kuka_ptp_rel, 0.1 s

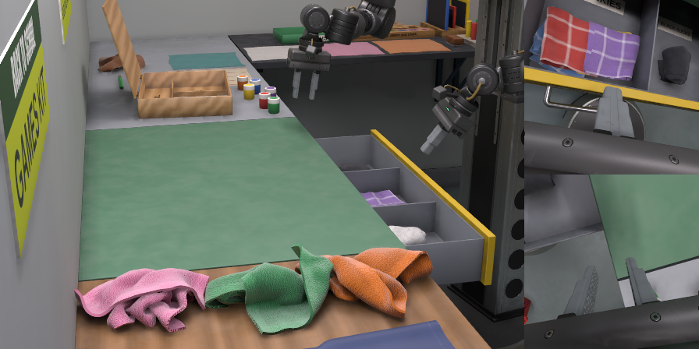R joints 0 18 -36 112 56 -100 -95, 376 -241 882, 14 -3 -99, 97 -21 14, 36. L joints -19 36 -57 114 24 -43 33, 238 161 826, 49 -28 -82, -23 -95 19, 0. Torso joints 932. Base. Camera 1299 1720 1437, -35 -87 -34, -92 38 -1

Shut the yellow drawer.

R: PTP_REL {A1 -0.03, A2 0.04, A3 -0.04, A4 0.06, A5 0.01, A6 0.01, A7 0.05}
L: PTP_REL {A1 -1.73, A2 -0.62, A3 -0.27, A4 -1.38, A5 3.47, A6 4.00, A7 -2.97}
